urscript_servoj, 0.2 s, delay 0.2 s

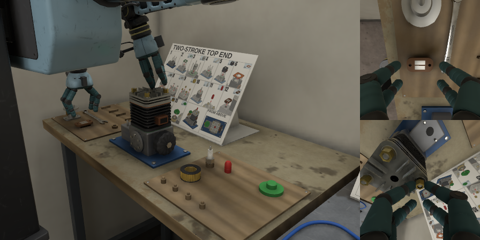R joints 89 -4 -100 86 -102 95 -128, 418 57 195, 19 -25 -95, 79 61 0, 11, tips 19 -13 131, 19 14 131, -19 13 131, -19 -14 131. L joints 90 80 -124 115 -106 59 28, 359 360 63, 0 0 -100, 98 -21 0, 64, tips 18 40 131, 19 -40 131, -19 -40 131, -19 40 131. Torso joints 844. Base. Camera -278 -561 412, 74 57 -34, 61 -79 0
servoj([1.5537, -0.0660, -1.7390, 1.4923, -1.7728, 1.6510, -2.2346]) # right
rq_move(230) # right
set_thumb([0.019, -0.013, 0.131]) # right
set_index([0.019, 0.014, 0.131]) # right
set_middle([-0.019, 0.013, 0.131]) # right
set_ring([-0.019, -0.014, 0.131]) # right
servoj([1.5626, 1.3886, -2.1725, 2.0022, -1.8580, 1.0212, 0.4869]) # left
rq_move(109) # left
set_thumb([0.018, 0.040, 0.131]) # left
set_index([0.019, -0.040, 0.131]) # left
set_middle([-0.019, -0.040, 0.131]) # left
set_ring([-0.019, 0.040, 0.131]) # left
set_torso([0.844])
set_base([0.000, 0.000, 0.0000])

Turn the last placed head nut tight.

rq_move(227) # right
set_thumb([0.018, -0.014, 0.131]) # right
set_index([0.019, 0.015, 0.131]) # right
set_middle([-0.019, 0.005, 0.131]) # right
set_ring([-0.019, -0.007, 0.131]) # right
set_base([0.000, 0.000, -0.0001])
